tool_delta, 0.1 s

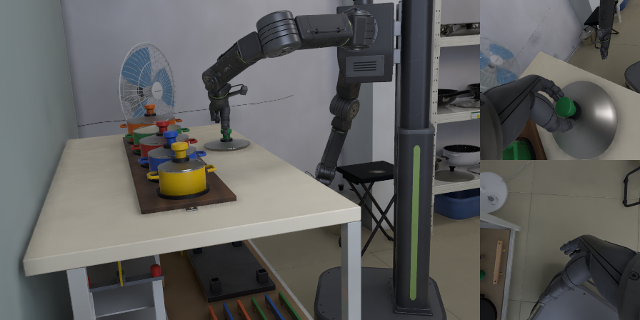R 249 736 1943, -43 63 -64, 7 73 68, 81, tips 13 -10 103, 18 89 104, 3 90 105, -11 90 102, -24 88 86. L -63 272 1530, 0 100 -2, 2 -2 -100, 45, tips 13 -11 105, 20 -68 105, 5 -67 106, -8 -34 51, -18 -34 46. Base. Camera 1177, -1 24 97, 100 6 0

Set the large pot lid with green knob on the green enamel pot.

R500500500i500500500r500500500 L501498499502501447501t499501500i500500500m500500500r500500502l500500501 B500500500
